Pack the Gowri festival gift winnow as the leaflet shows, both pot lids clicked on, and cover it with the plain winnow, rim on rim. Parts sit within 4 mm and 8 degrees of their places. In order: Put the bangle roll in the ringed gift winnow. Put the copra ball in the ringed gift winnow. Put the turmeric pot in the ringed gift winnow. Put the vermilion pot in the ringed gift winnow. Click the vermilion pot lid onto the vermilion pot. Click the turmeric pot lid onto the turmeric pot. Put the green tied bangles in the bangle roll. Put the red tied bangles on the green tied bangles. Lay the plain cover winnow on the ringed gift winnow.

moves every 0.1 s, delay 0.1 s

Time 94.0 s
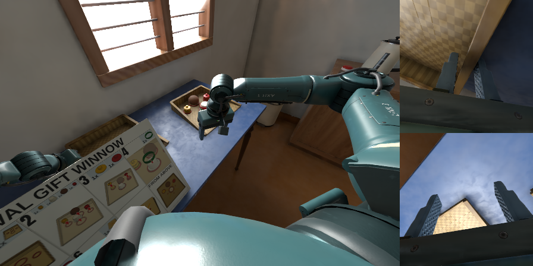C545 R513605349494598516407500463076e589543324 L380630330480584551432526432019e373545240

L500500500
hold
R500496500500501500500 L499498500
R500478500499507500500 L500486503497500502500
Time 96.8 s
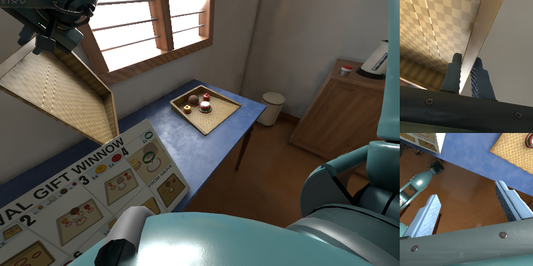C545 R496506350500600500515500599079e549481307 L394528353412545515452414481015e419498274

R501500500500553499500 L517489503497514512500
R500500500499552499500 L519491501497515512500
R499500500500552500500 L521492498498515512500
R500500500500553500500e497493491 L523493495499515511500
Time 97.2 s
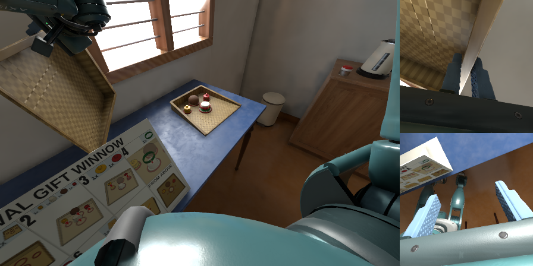C545 R496505350500600500580500560079e548479305 L402524354411530533466406494015e419493270

R500500499499553499500 L525494492499515511500
R500500499499553499500e498498497 L527496490500515510500
R500500500500553499500 L529496488500516510500
R501500500500553500500e503501502 L530497486501516510500
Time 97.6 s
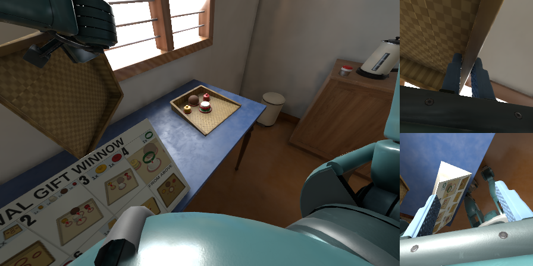C545 R496506350500600500599500486079e547477302 L413522351417517553481402501015e418487264

R500499499500553500500 L529497485502515509500
R501500500499553499500e501501502 L526499485502514508500
R500500500499549499500 L523499487502512507500
R500501500500531500500 L514499492501507504500
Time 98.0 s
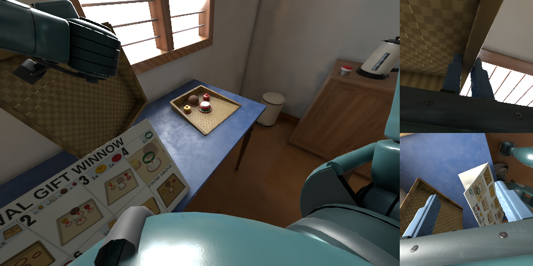C545 R496506350500600500561500420079e547477302 L425521345430506571493400502014e418482258

L505499497
R500500500500502500500
hold
L500499500500500501500
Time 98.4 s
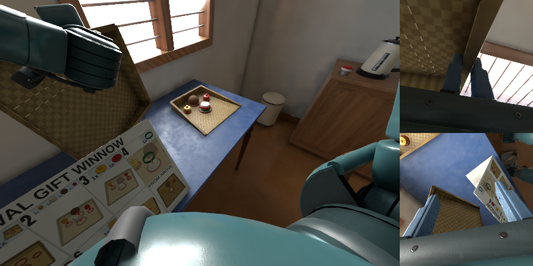C545 R496506350500600500544500410079e547477302 L427521343433504574496400501014e418481257

L500499500
hold
B500499501
B501497502
B503494503
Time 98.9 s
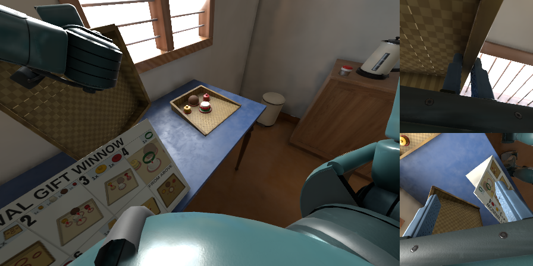C545 R496506350500600500545500411079e547477302 L427521343433503574497400501014e418481257

B504491504
B505488506
B506486508
B507484509
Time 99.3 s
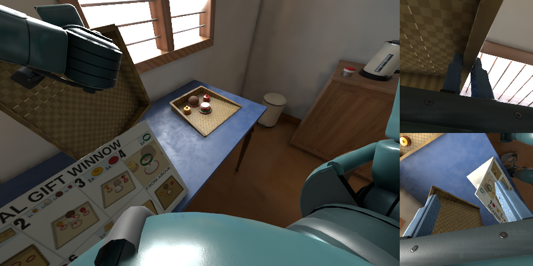C545 R496506350500600500545500411079e547477302 L427521343433503574497400501014e418481257

B508482510
B510479511
B511477512
B511475513
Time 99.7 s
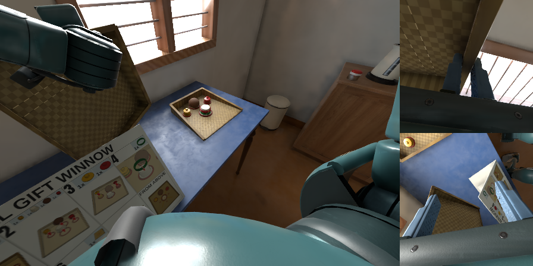C545 R496506350500600500545500411079e547477302 L427521343433503574497400501014e418481257

B512473514
B513471516
B514469517
B514468518
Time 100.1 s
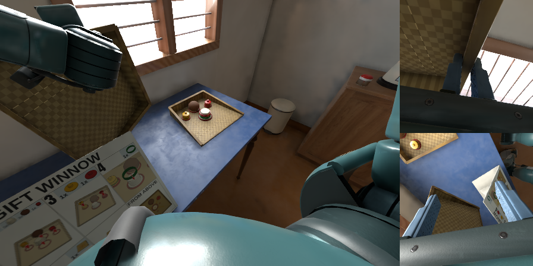C545 R496506350500600500545500411079e547477302 L427521343433503574497400501014e418481257

B515466518
B516465519
B517464519
B517463520
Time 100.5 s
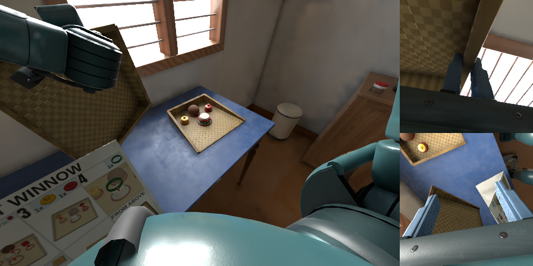C545 R496506350500600500545500411079e547477302 L427521343433503574497400501014e418481257

B517462521
B517461521
B518460521
B518459522
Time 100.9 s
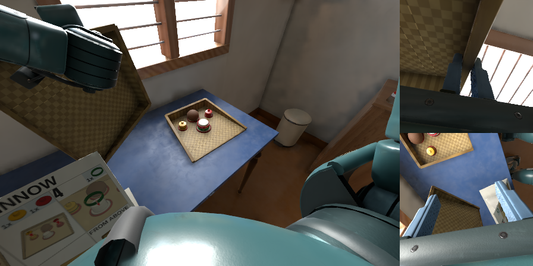C545 R496506350500600500545500411079e547477302 L427521343433503574497400501014e418481257

B519459522
B519460522
B519460522
B518460522
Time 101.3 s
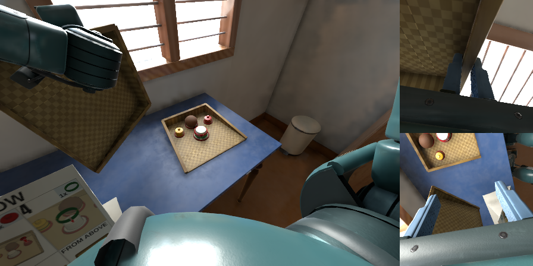C545 R496506350500600500545500411079e547477302 L427521343433503574497400501014e418481257

B518460521
B517461521
B517461521
B517462521
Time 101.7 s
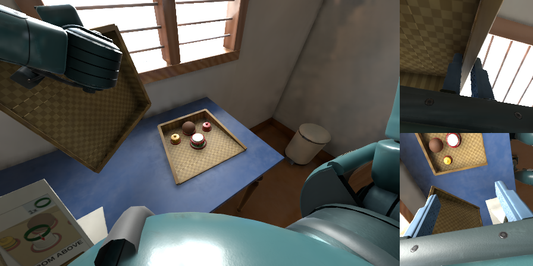C545 R496506350500600500545500411079e547477302 L427521343433503574497400501014e418481257

B517463520
B516465519
B516466518
B515467518
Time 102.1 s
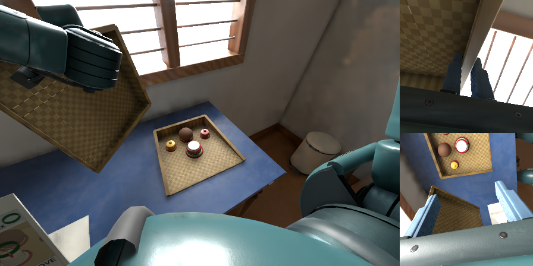C545 R496506350500600500545500411079e547477302 L427521343433503574497400502014e418481257

B514468517
B513470516
B513472515
B512474514
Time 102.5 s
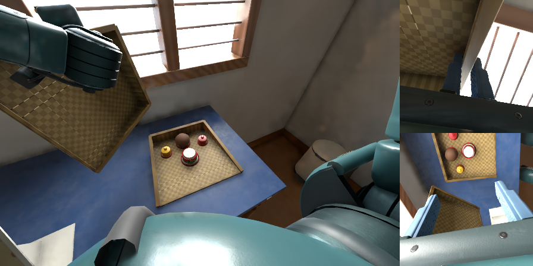C545 R496506350500600500545500411079e547477302 L427521343433503574497400501014e418481257

B510476513
B509479511
L500499499 B509481510
B508483509
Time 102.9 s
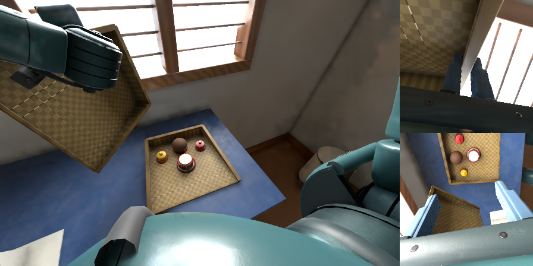C545 R496506350500600500545500411079e547477302 L427521343433503574497400501014e418481257

B506485508
B505487507
B504490506
B504493504
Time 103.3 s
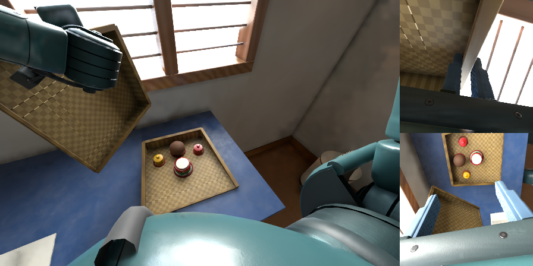C545 R496506350500600500545500411079e547477302 L427521343433503574497400501014e418481257

B502495502
hold
hold
hold
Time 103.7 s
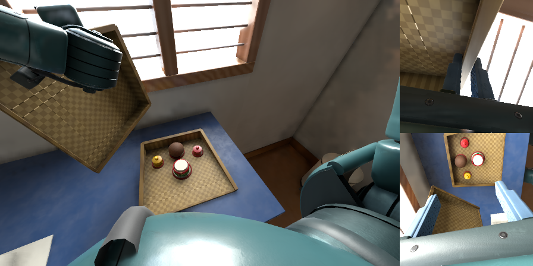C545 R496506350500600500545500411079e547477302 L427521343433503574497400502014e418481257

hold
hold
hold
hold
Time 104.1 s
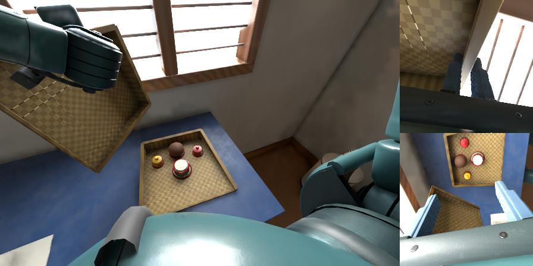C545 R496506350500600500545500411079e547477302 L427521343433503574497400501014e418481257

L508500499500504500500
L517502498500508500500
L527502497500512500500
L533503496500514500500
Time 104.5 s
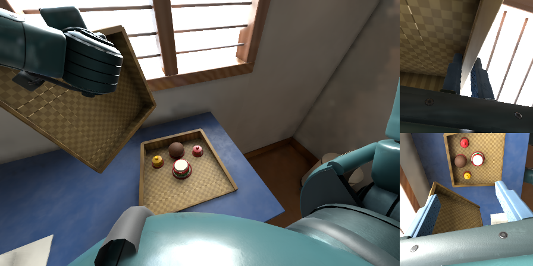C545 R496506350500600500545500411079e547477302 L432522343439504579496400502014e418481256

L537503496500516500500
R499501499 L538504496501517501500
R494506496e501502503 L538504496501517501500
R488510493500501500500e501504505 L539504495500517500500
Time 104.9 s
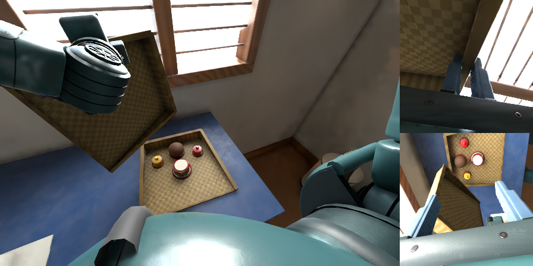C545 R495506349500600500545500411079e547477302 L448523341459503591497400502014e419480255

R485513492 L538504495499517500500
R485514492 L538504494500518500500
R486516492 L538504494500517500500
R487517492500501500500 L536503494500516500500
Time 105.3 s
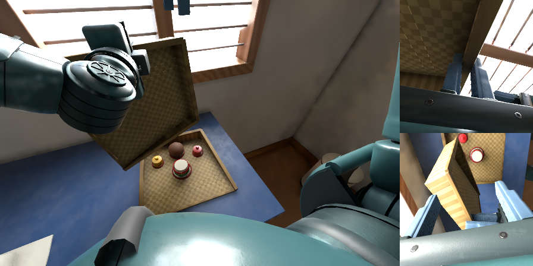C545 R488513346500600500544500410079e547478303 L467525339487504599497400503014e419480256

R489518494 L530502495500513500500
R492517496500501500500 L521502496500510500500
R496512498 L512501498
hold
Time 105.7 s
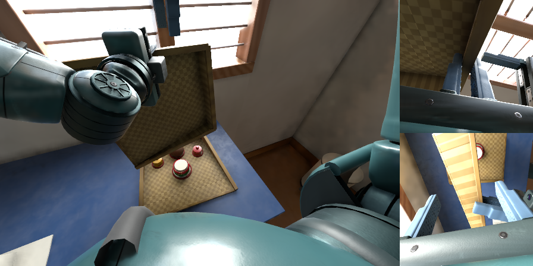C545 R485519344500600500543500410079e547478303 L476526337502504600498400504014e419480257

hold
L499499500501500500500
hold
hold
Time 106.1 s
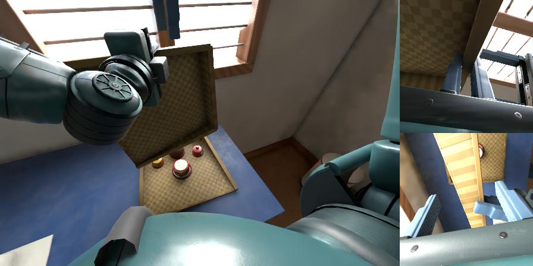C545 R485520344500600500543500410079e547478304 L476526337502504600498400504014e419481257

R500514498498500499495
R500527497495499498491
R501528498495499497500
R501520498496500498460
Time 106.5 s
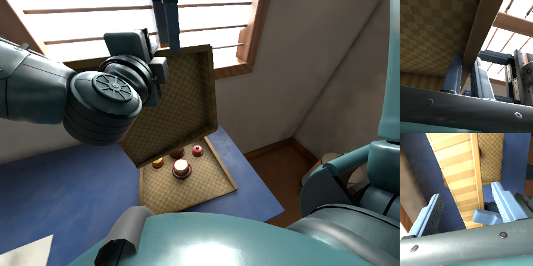C545 R485527343502600496544495410070e547480305 L476526337502504600498400504014e419481257

R500512498498500499460
R500505499500500500460
R500501500500500500460
R500500500500500500460 L501499500
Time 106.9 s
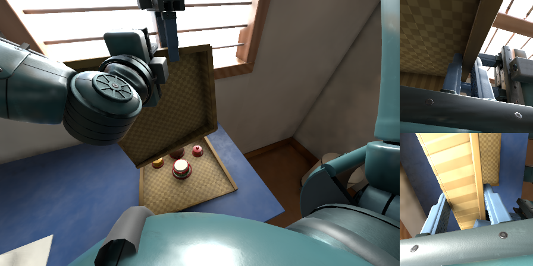C545 R485531342503600494543493410046e547481307 L476526337502504600498400504014e419481257

R500500500500500500490
R500500500500500500490
R500500500500500500490
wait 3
R500500500503499495500 L500501499503500495500
R501501500505499490500 L500503499506500490500
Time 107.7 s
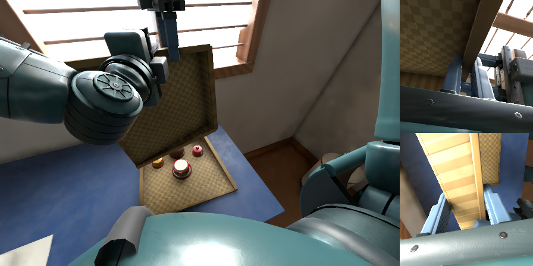C545 R485531343503600494544493410045e547481307 L476526338502504600498400504014e420481257

R501501500507499487500 L499505499507500488500
R501500501506499488500 L500504499507500489531
R501500500504499493500 L500503499504500493500
hold
